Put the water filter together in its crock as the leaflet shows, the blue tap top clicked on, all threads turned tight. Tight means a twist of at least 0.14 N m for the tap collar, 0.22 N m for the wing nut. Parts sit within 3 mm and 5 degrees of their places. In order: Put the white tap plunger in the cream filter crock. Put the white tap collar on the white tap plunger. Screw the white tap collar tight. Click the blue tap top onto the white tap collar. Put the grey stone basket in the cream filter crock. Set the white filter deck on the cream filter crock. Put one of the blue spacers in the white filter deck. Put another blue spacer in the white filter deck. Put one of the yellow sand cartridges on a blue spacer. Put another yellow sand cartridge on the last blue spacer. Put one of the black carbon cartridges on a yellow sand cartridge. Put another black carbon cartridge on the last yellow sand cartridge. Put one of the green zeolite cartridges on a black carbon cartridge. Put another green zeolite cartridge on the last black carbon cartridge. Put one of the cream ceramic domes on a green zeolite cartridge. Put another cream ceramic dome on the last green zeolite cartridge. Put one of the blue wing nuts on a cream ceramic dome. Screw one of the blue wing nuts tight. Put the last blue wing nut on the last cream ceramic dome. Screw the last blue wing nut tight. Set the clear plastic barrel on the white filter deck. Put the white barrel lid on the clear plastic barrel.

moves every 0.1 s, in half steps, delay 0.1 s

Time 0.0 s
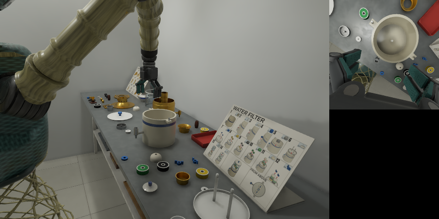C517 R484567526500600500576500435112e482457418

hold
B501500503
B504500511
B508500523
R499502504 B512500534
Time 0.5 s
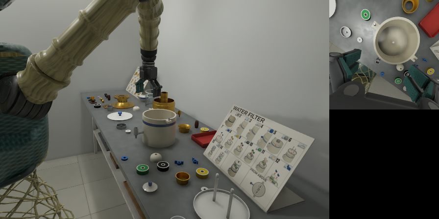C517 R482567532500600500578500437112e484457424

B516501544
R497500503 B519501554
R498500506 B522501561
B524502569
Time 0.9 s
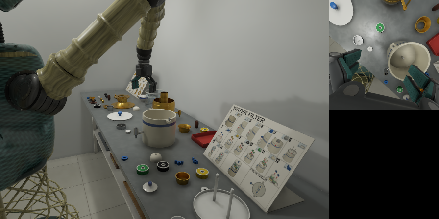C517 R472567560500600500587500450112e491457454

B526502574
B527502575
B529502579
B529502579
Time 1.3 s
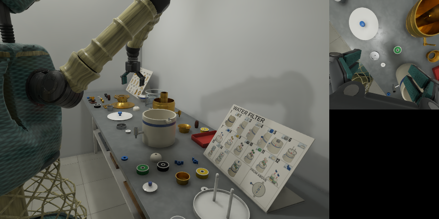C517 R448567599500600500596500471112e491457500

B527502576
B526502573
B524502567
B522502561
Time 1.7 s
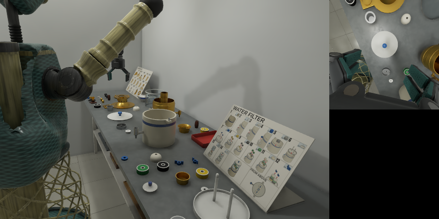C517 R418567629500600500600500493112e481457542

B519501552
B515501541
B512501534
R501498498 B508501523
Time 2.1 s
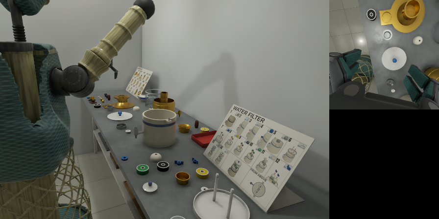C517 R397567644500600500600500506112e471457566

R501500498 B504500510
R504498495
hold
hold
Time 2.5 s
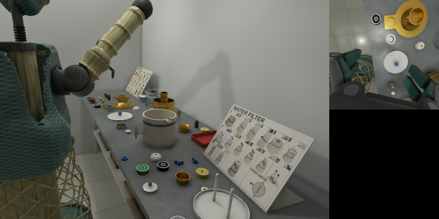C517 R395567646500600500600500508112e470457569

hold
hold
hold
R503506521500500500460
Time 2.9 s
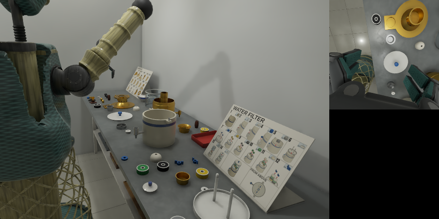C517 R394567646500600500600500508112e470457569

R507516545500500500460
R511526571500500500460e486524545
R515530588500500500460e484534557
R517534595500498500461e481536560
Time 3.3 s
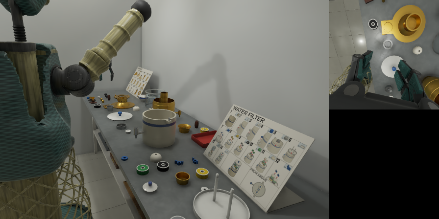C517 R397572660500600499600500508056e467462578

R516536597e478538560
R516536597e478540560
R516536597e477542559
R517536598503498500500e474546559
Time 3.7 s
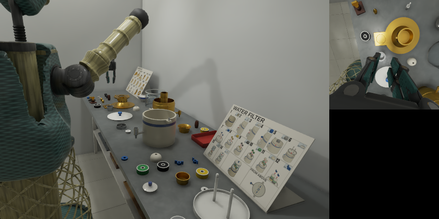C517 R401579680500600499600500509030e462471591

R517540598e473550558
R517540595e471552557
R516540594e470554555
R516540597503498500500e467560556
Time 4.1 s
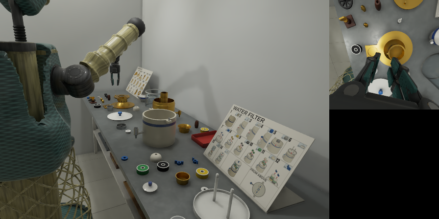C517 R405588701500600499599500510030e456482604

R517544595e464564556
R516546594e462568555
R515546591
R514550590
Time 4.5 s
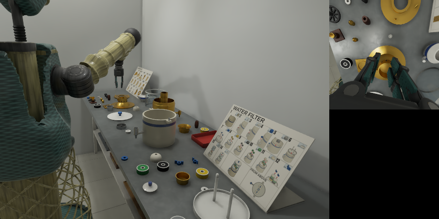C517 R409598721500600499599500511030e447497616

R514554590503498500500
R513560584
R514564574
R509556549
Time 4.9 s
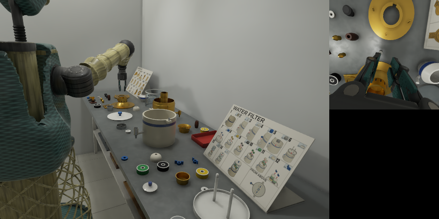C517 R412611739500600499599500512030e435517627

R504542527503500500500
R499520510
hold
hold
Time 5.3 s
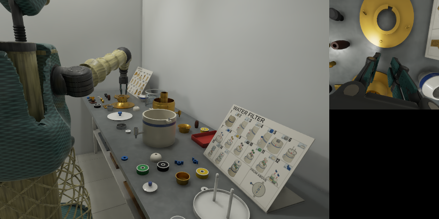C517 R412617743500600500599500512030e432524630

R500498500
R498500499
R485504496
R472508490e500498500
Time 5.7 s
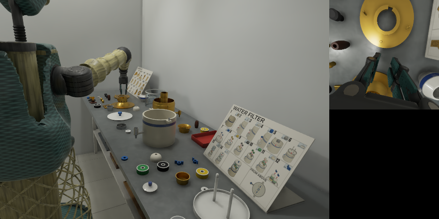C517 R411617743500600500599500512030e431523630

R468520489
R476532491
R487536497
R496530499
